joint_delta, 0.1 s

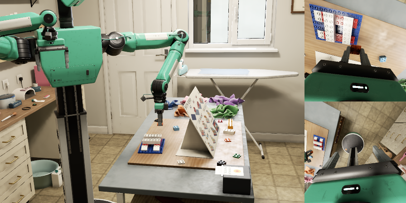R joints 111 41 -83 126 -65 97 -93, 404 -130 1348, 0 0 -100, 0 -100 0, 110. L joints 31 92 -78 132 -124 55 -69, 280 428 960, 0 -1 -100, -87 49 0, 31. Torso joints 831. Base. Camera 1979 -308 1604, -89 36 -27, 39 92 -3

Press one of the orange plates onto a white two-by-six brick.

R500500500501501500501500 L505435512471489536520490 B500500500
